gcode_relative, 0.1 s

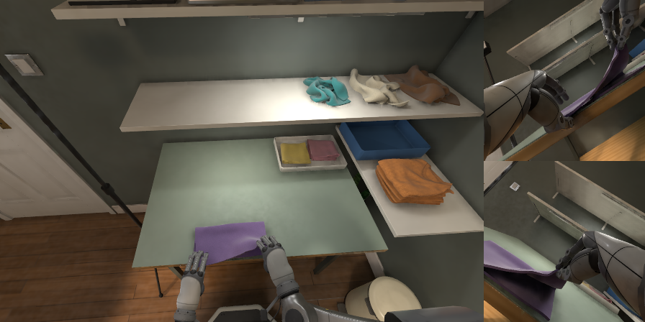R 374 -88 891, 75 19 -64, 62 16 77, 0, tips 17 40 135, 26 53 135, 8 54 137, -11 51 132. L 345 119 821, 83 -15 -54, -53 9 -84, 38, tips 14 -24 134, 25 -78 135, 6 -78 135, -12 -78 131. Base. Camera 129 -5 1623, 65 -4 -76, -6 -100 0

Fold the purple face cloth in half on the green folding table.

T1 G91 G1 X-0.4 Y0.0 Z0.2
T2 G91 G1 X-0.1 Y-0.1 Z1.1 A0.0 B0.0 C0.0 S38.0
